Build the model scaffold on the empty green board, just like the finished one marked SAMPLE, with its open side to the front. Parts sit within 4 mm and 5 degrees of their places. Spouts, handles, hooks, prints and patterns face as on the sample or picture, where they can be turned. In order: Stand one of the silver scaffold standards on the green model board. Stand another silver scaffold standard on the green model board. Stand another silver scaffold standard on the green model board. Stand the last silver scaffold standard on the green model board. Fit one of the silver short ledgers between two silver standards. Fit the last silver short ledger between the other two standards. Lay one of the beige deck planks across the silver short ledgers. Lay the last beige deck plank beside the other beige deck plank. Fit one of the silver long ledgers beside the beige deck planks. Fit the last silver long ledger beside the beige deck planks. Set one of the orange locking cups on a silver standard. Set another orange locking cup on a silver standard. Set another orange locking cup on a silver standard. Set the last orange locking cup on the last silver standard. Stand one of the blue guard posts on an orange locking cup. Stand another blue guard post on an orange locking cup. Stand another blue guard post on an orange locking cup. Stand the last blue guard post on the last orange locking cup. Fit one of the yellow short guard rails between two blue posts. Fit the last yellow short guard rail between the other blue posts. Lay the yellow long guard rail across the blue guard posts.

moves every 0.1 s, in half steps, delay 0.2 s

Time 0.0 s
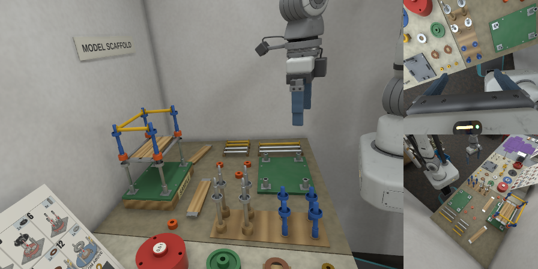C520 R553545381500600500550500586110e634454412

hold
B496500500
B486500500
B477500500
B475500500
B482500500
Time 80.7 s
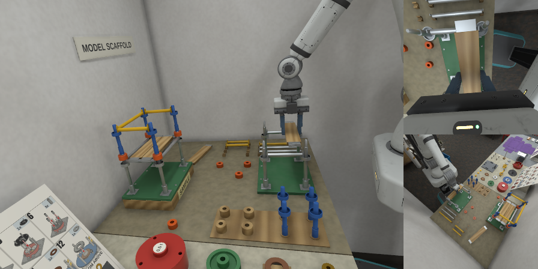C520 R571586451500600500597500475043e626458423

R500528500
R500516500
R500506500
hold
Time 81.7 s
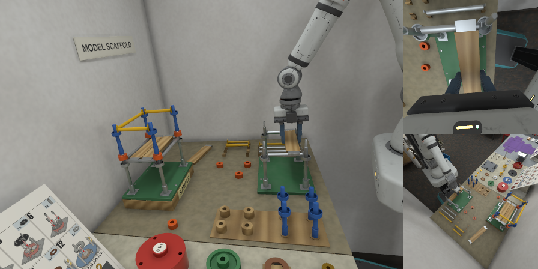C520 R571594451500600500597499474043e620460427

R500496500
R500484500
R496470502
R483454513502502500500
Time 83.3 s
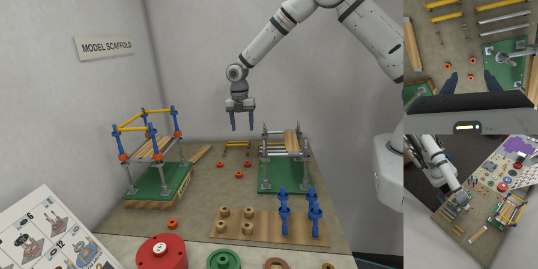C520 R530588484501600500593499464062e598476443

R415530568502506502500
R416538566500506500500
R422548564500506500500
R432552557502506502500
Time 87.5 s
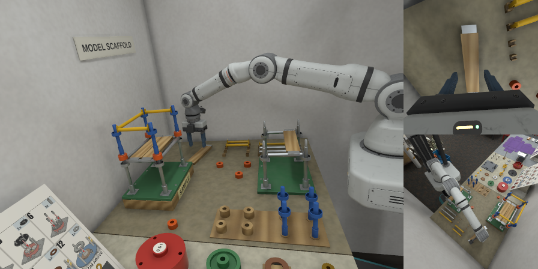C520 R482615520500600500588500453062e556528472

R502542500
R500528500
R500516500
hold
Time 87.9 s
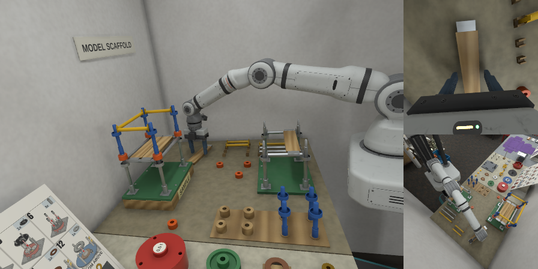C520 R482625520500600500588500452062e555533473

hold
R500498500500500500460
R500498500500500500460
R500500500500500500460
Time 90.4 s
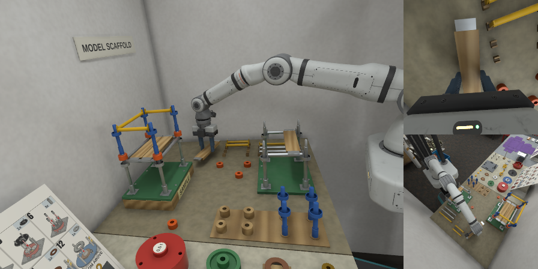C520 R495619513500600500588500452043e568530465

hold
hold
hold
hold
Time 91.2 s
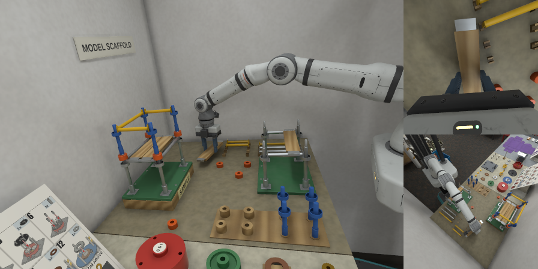C520 R497619511500600500588500452043e570529464

R561426458500494500500
R571426453500492500500
R575430451500492498500
R577430450498492498500
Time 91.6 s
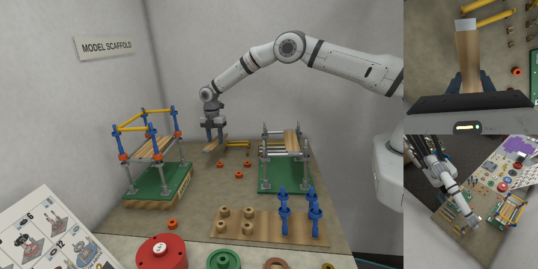C520 R506606506500600500589501454043e577509459

R577430450498492498500
R577428452500492500500
R577430450500492500500
R577436448500492498500
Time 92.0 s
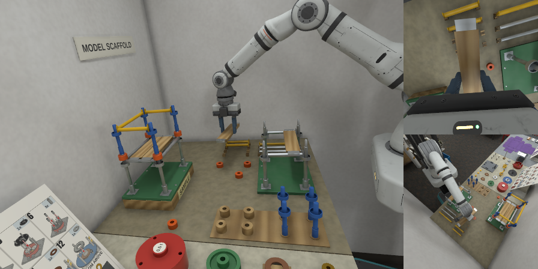C520 R521592495500600500591500459043e589487451

R578448442500490498500
R580460434500490498500
R581474426498492498500
R579484422498492498500
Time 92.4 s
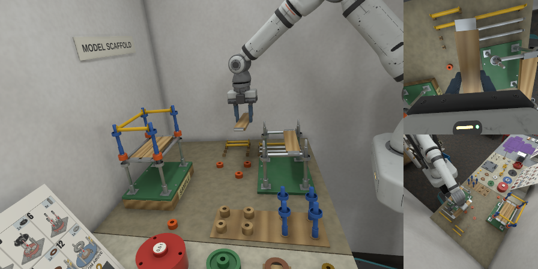C520 R538579484499600501594501465043e604471441

R570496419500492500500
R560506418500492500500
R535522427
R510534443498496498500
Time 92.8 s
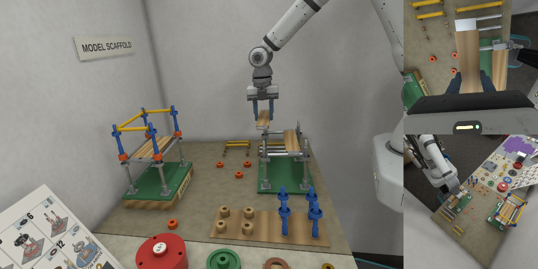C520 R554575468500600500596500470043e618461430

R493540462498496498500
R490534479500496500500
R493522492
R496510498
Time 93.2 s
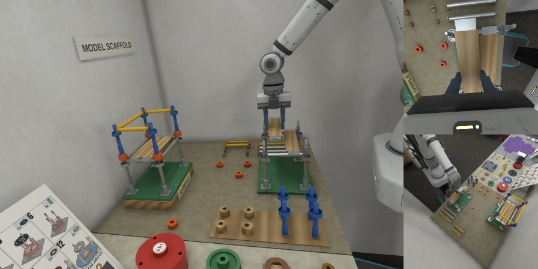C520 R558582456500600500597500474043e619460426

hold
hold
hold
hold
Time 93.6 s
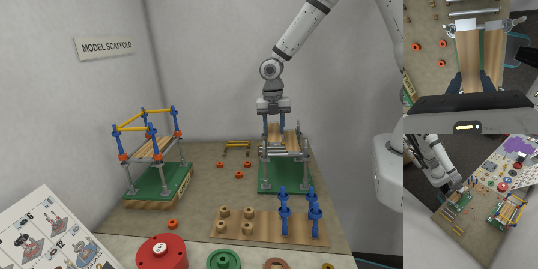C520 R557585455500600500597500475043e617461427

hold
R502512500
R502526500498500500500
R500536500
R498534500
R500526500
R500516500
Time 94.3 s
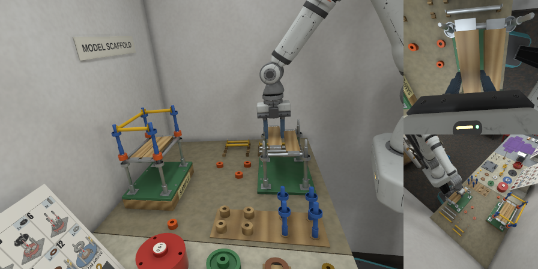C520 R557589455500600499597500475043e614463428

R502508500
hold
hold
hold
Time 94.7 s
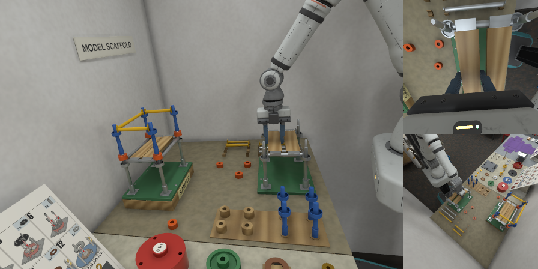C520 R557594455500600499597500475043e611464429

R500498500500500500510
R500500500500500500505
hold
R500500500
R500492500
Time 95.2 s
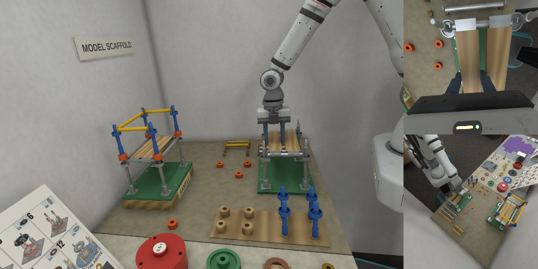C520 R557593455500600499597500475047e611464429

R502478500
R512474497500500500540
R528480494500500500540
R533490492502500500540
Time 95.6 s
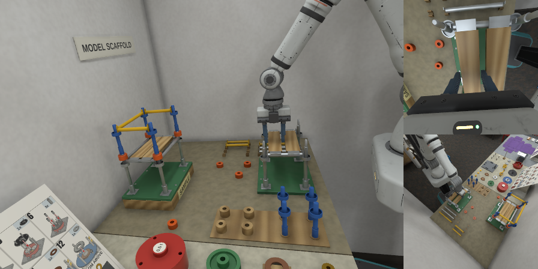C520 R557592455500600499597500475048e612463429

R530496494502500500540
R520500495500500500540
R510502499500500500540
hold
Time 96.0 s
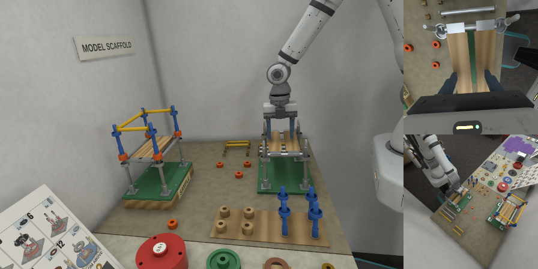C520 R563589453500600500597500475069e618461427

hold
R500498500
hold
R500504500
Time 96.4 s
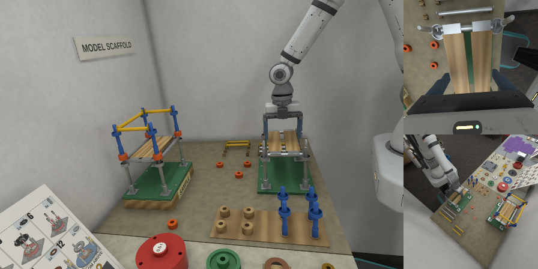C520 R564589453500600500597500475105e619460426

R500514500
R500520500
R500518500
R500512500
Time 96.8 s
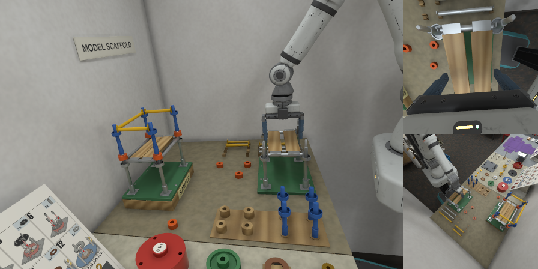C520 R564590453500600500597500475109e618461427

hold
hold
R502500498500500500481
hold
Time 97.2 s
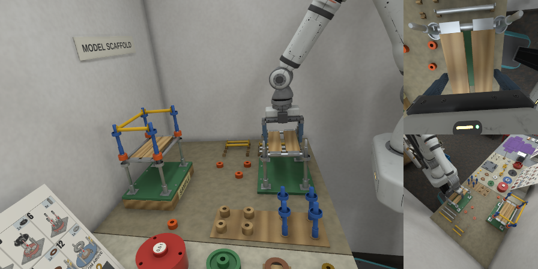C520 R564593453500600500597500475109e616462428

R500500500
hold
hold
hold
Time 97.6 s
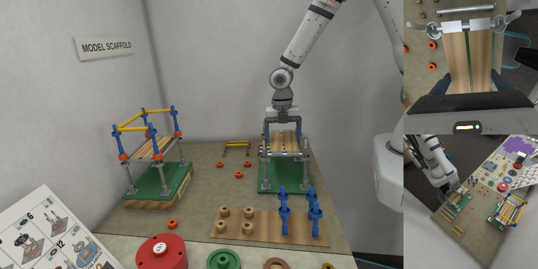C520 R564593453500600500597500475091e616462428

hold
hold
R500500500500500500508
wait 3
R500492500
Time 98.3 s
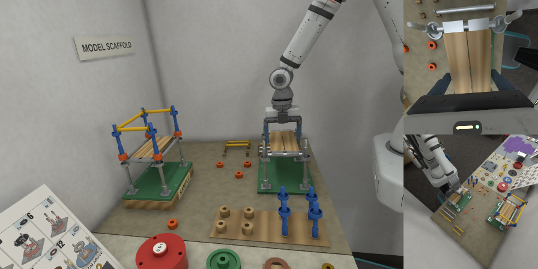C520 R564593453500600500597500475098e616462428

R500478500500498500500
R502464506500490500500
R505452518500476500500
R508450533500468500460
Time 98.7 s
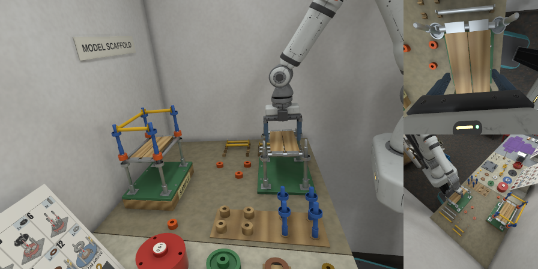C520 R564590453500600500597500476098e617461427

R511460545500464500460
R512476551500462500460
R512488555500462500460
R514498555500462498460
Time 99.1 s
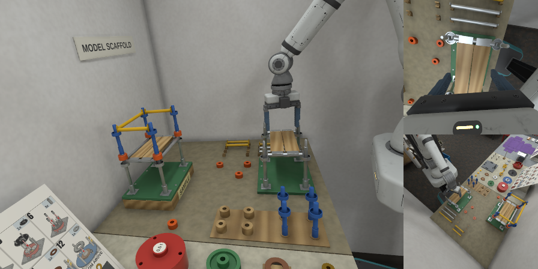C520 R566581461500600500600500499090e624459426

R514504555500462498460
R512512553500462500460
R512516551500464500468
R513520549502464500500
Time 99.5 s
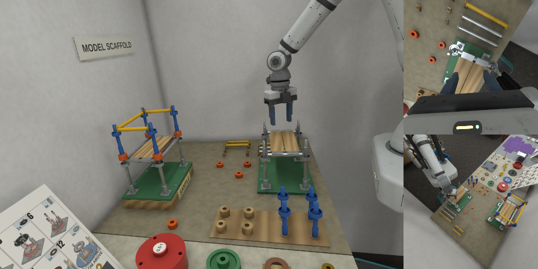C520 R569581472500600500596500527054e624460431

R511522549502462500500
R511524547500462500500
R511526547500462500500
R511530543500462500500
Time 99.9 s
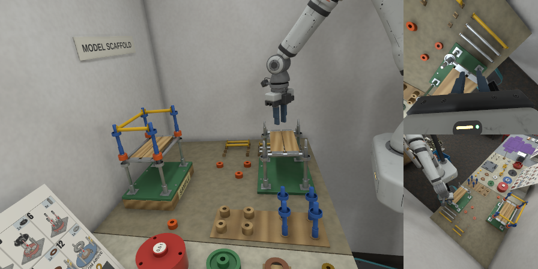C520 R571585483500600500586500552026e621462437

R511532541500462500500
R509536541500464500500
R509540539502464500500
R509544537502462500500
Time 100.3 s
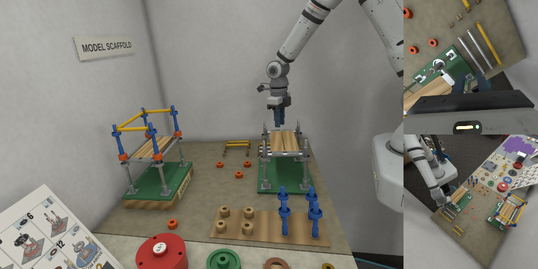C520 R574592492500600499568500573026e618466445

R511546535500462500500
R508548533500464500500
R506552530500466502500
R505548520500470500500
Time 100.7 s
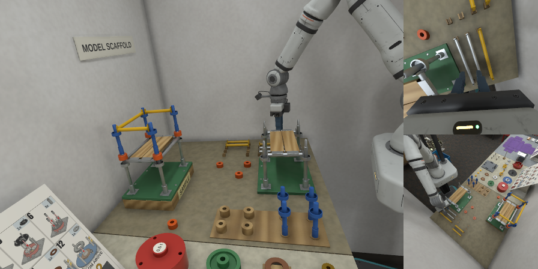C520 R575601500500600499546500589026e614471453

R505538512502478500500
R502524506502486500500
R500512502500492500500
R500506500500496500500
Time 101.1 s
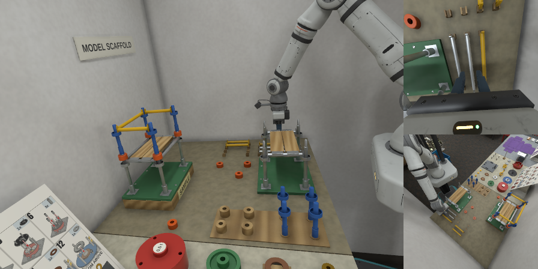C520 R576611504500600500528500596026e611477460

R500502500
hold
hold
hold
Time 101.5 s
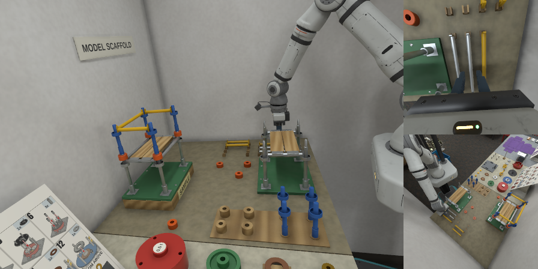C520 R576612504500600500525500597026e610478462

hold
R500514500
R500532500
R500550500
R500558500
R500546500
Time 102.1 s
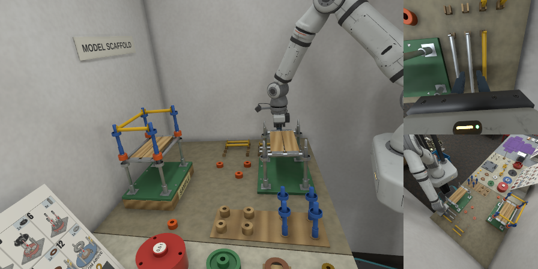C520 R576615504500600500525500597026e609480463

R500526500
R500510500
hold
R500500500
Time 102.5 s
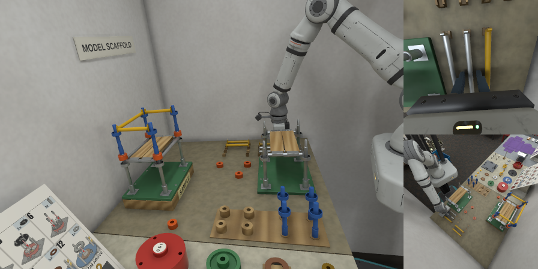C520 R576624504500600500525500597026e605485467

R500500498500500500474
hold
hold
hold
